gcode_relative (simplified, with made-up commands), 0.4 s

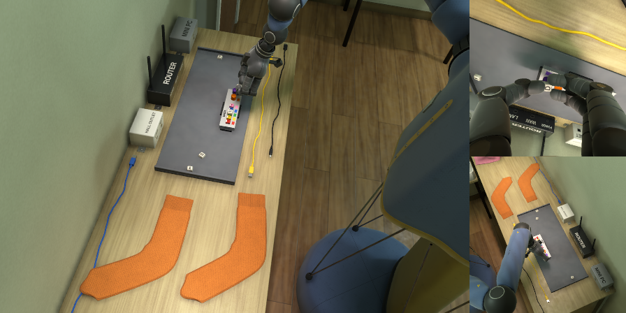R 713 -128 63, 31 4 -95, -51 85 -13, 5, tips 0 -16 159, 15 9 159, -15 15 161. Camera 314 925 1098, 22 -58 -79, -89 -44 8

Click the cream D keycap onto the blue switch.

G91 G1 X-1.2 Y35.6 Z-2.8 A-8.9 B5.5 C34.1 S0.0
